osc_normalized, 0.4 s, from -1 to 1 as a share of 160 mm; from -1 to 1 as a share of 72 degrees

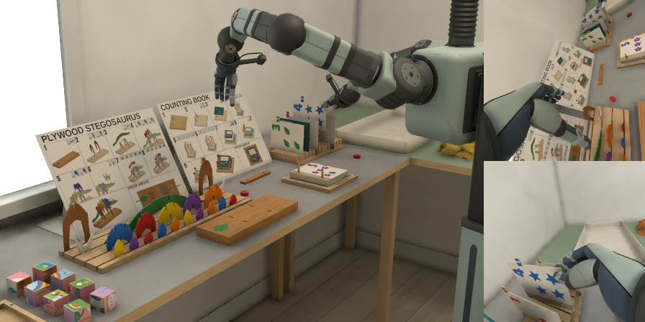R 763 -229 190, 84 21 -51, 24 -97 1, 0, tips 13 34 104, 20 44 105, 6 44 105, -8 36 47. L 531 372 325, 0 0 -100, -91 41 1, 81, tips 13 10 103, 18 -89 104, 3 -89 105, -11 -90 102. Base. Camera -914 1408 694, 76 -57 -30, -60 -80 0

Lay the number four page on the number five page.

[-0.030, 0.024, 0.462, 0.017, 0.000, 0.000, 1.00, 0.000, 0.000, 0.000, 0.000, 0.000, 0.000, 0.000, 0.000, 0.000, 0.000, 0.000, 0.000, 0.002, 0.001, -0.002, 0.000, 0.000, 0.000, -1.00, 0.000, 0.000, 0.000, 0.000, 0.000, 0.000, 0.000, 0.000, 0.000, 0.000, 0.000, 0.000, 0.000, 0.000, 0.000]
